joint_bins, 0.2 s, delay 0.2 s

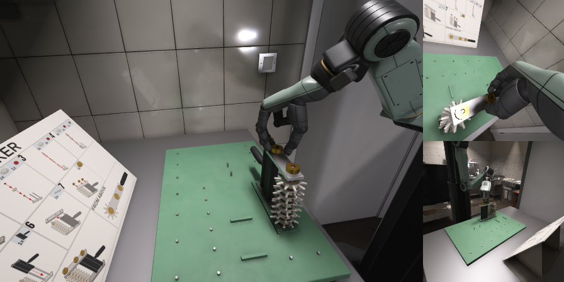R joints -25 0 128 -36 -108 50, 482 70 192, 0 0 -100, 73 -68 0, 25, tips 19 33 149, 31 76 150, 8 78 150, -13 52 67. Torso joints 816. Base. Camera 631 481 422, 2 -89 -46, -100 0 -4

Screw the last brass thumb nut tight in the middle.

146 119 137 163 151 76 62 128 128 128 128 129 128 128 128 128 128 128 132 128 128 128 128
